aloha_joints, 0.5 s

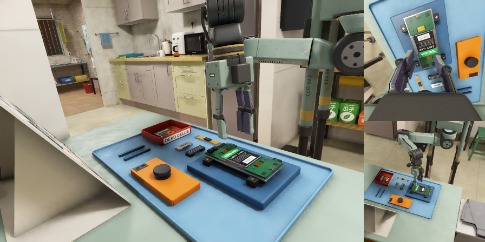R joints 79 93 -72 114 104 -99 -31, 635 -140 102, 4 10 -99, 93 -36 0, 48. Torso joints 600. Base. Camera 1028 107 290, -65 -68 -34, -70 71 -9
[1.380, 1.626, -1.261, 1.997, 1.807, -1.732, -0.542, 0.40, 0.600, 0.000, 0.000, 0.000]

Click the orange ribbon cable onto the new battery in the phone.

[1.555, 1.682, -1.293, 2.023, 1.795, -1.714, -0.043, 0.28, 0.599, 0.000, 0.000, 0.000]
